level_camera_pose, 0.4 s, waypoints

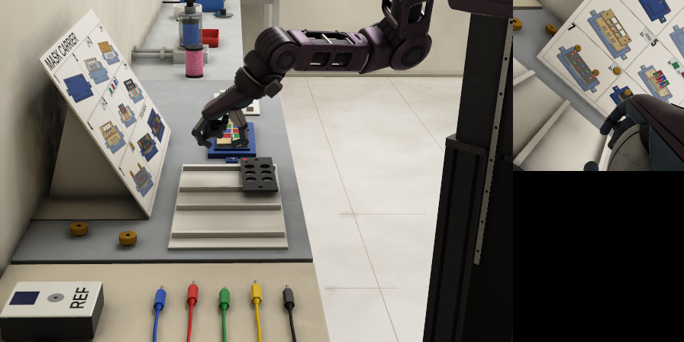R -58 457 1198, 0 100 0, -100 0 0, 21, tips 13 16 90, 14 62 91, 5 37 62, -8 34 55, -18 33 50. Base. Camera 522, 0 38 92, 100 -1 0
R485614549500600500400500500021t500500500i500500500m500500500r500500500l500500500 B500500500

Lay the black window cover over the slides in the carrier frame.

Rm500501499l499500499 B534532500
